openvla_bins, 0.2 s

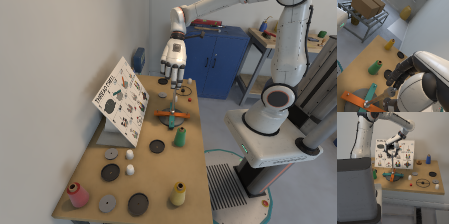R 37 -143 810, -10 74 66, -10 66 -75, 30, tips 21 41 176, 34 92 178, 9 92 177, -14 57 94, -30 55 85. Base. Camera 666, 8 -74 -66

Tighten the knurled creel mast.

128 128 128 128 124 123 56 128 128 128 128 128 128 128 128 128 128 128 128 128 128 128 128 128 128
